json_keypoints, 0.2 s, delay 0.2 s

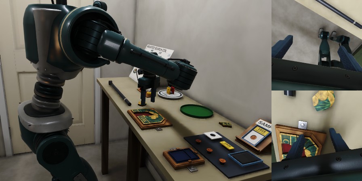R 408 -70 47, 0 -1 -100, 99 17 0, 60. L 317 281 277, 1 1 -100, 0 -100 -1, 110. Base. Camera -212 -828 392, 56 78 -29, 82 -57 5
{"right": {"points": [408.1, -69.1, 166.7, 368.8, -77.2, 46.8, 447.3, -63.8, 46.6]}, "left": {"points": [315.1, 280.2, 396.9, 316.6, 215.9, 276.5, 316.5, 345.9, 277.3]}, "base": [0.0, 0.0, 0.000]}

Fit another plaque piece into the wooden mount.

{"right": {"points": [426.6, -1.5, 163.1, 391.2, -18.7, 43.0, 463.1, 15.6, 43.3]}, "left": {"points": [315.1, 280.2, 396.9, 316.5, 215.9, 276.6, 316.4, 345.9, 277.3]}, "base": [0.0, -0.2, 0.000]}
